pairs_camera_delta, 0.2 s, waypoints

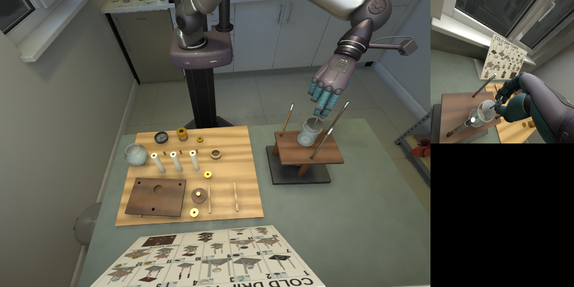R 291 -89 527, -7 69 72, -60 54 -59, 6, tips 16 35 124, 24 56 125, 6 55 125, -10 43 56, -22 42 51. Base. Camera 662, -5 -58 -82

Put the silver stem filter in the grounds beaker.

position x=+0 y=+5 z=+7 rotation rx=+0.0 ry=+0.1 rz=-0.1 grip=-6 thumb thumb_x=+0 thumb_y=+10 thumb_z=-4 index index_x=-1 index_y=-6 index_z=-2 middle middle_x=+0 middle_y=-5 middle_z=-2 ring ring_x=+0 ring_y=+0 ring_z=+0 little little_x=+1 little_y=-1 little_z=+1 | base forward=+0 left=+0 turn_left=+0.0
